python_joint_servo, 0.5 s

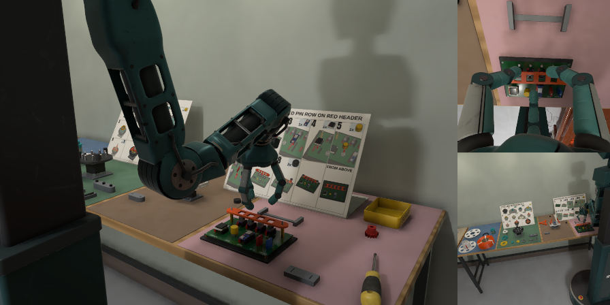R joints 18 7 108 39 -98 117, 443 -41 88, 5 0 -100, -55 -84 -3, 50, tips 0 -33 152, 29 17 153, -29 17 153. Torso joints 737. Base. Camera -305 -435 414, 82 52 -24, 53 -85 -2
arm.servo_j([0.308, 0.125, 1.893, 0.688, -1.707, 2.034])
arm.gripper.move(0.050)
arm.move_thumb(0.000, -0.033, 0.152)
arm.move_index(0.029, 0.017, 0.153)
arm.move_middle(-0.029, 0.017, 0.153)
torso.move(0.737)
base.move(0.000, 0.000, 0.000)

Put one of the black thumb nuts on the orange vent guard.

arm.servo_j([0.239, 0.033, 1.999, 0.717, -1.462, 1.933])
arm.gripper.move(0.051)
arm.move_thumb(0.000, -0.034, 0.152)
